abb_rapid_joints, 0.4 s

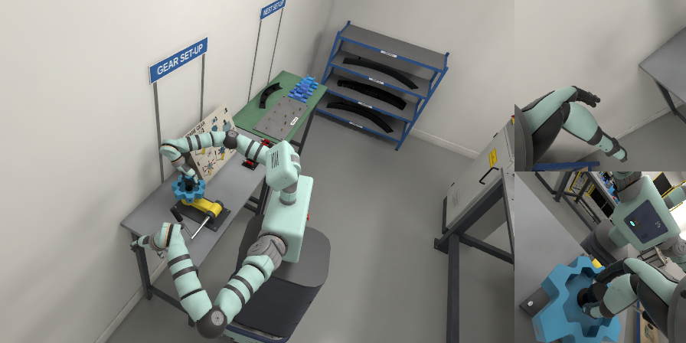R joints 101 36 -84 56 -102 140 0, 513 -112 158, -1 2 -100, -98 18 1, 43, tips 13 11 104, 18 67 105, 4 67 105. L joints 54 91 -22 119 108 -95 73, 478 333 245, 0 0 -100, -100 0 0, 81, tips 13 10 103, 18 -89 104, 3 -89 105. Torso joints 231. Base. Camera 98 860 1301, 8 -72 -69, -96 -25 15
T_ROB_R: MoveAbsJ [100.7,36.0,-84.3,56.0,-101.9,139.9,0.3], vmax, fine, tool0;
T_ROB_R: g_MoveTo 43.5;
T_ROB_R: Set_thumb [12.5,11.3,104.4];
T_ROB_R: Set_index [18.1,67.4,105.4];
T_ROB_R: Set_middle [3.6,67.4,105.2];
T_ROB_L: MoveAbsJ [53.8,91.0,-22.0,118.8,107.7,-94.8,73.3], vmax, fine, tool0;
T_ROB_L: g_MoveTo 80.6;
T_ROB_L: Set_thumb [12.7,10.3,103.3];
T_ROB_L: Set_index [17.8,-89.0,104.3];
T_ROB_L: Set_middle [3.4,-89.5,105.3];
Set_torso [231.3];
Set_base [0.0,0.0,0.0];

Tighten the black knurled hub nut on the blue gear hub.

T_ROB_R: MoveAbsJ [115.3,27.2,-108.7,59.1,-110.5,143.6,-55.0], vmax, fine, tool0;
T_ROB_R: g_MoveTo 43.9;
T_ROB_R: Set_thumb [12.6,11.4,104.4];
T_ROB_R: Set_index [18.1,67.2,105.4];
T_ROB_R: Set_middle [3.4,67.5,105.1];
T_ROB_L: MoveAbsJ [53.9,91.0,-22.1,118.8,107.8,-94.8,73.5], vmax, fine, tool0;
Set_base [0.2,0.0,0.0];
